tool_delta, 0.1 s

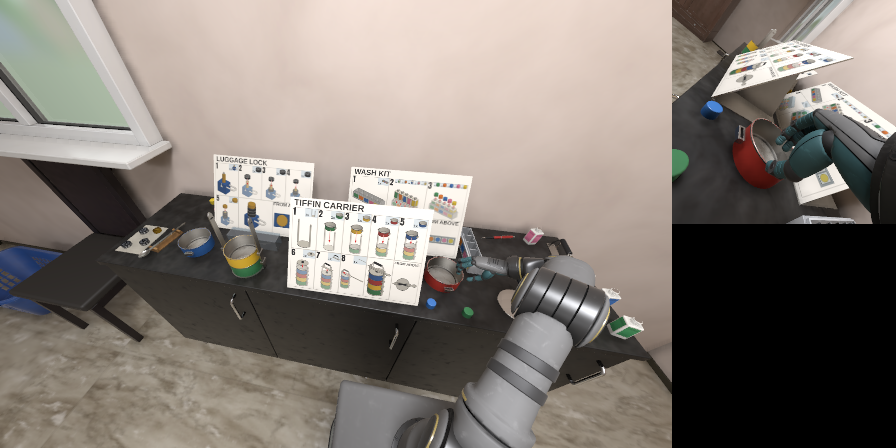R 400 580 415, -30 93 20, -76 -36 53, 24, tips 12 21 104, 18 57 105, 3 58 105. Base. Head 10 42. Camera 655, 0 66 75, 100 0 0

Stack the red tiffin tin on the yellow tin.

R501496508500500500494t500506500i500497500m500495500 E500500
